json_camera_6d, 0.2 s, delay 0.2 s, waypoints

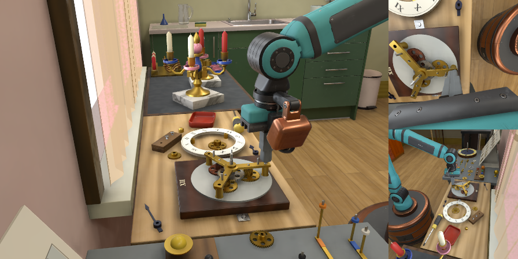R 162 59 726, 3 92 39, 96 -13 24, 0. Camera 417, -3 -92 -39
{"arm": {"position": [0.162, 0.059, 0.726], "rotation": [-0.268, -0.374, 0.888, 0.963, -0.130, 0.236], "gripper": 0.000}}

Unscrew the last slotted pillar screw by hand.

{"arm": {"position": [0.162, 0.064, 0.728], "rotation": [-0.755, -0.240, 0.610, 0.655, -0.314, 0.688], "gripper": 0.000}}
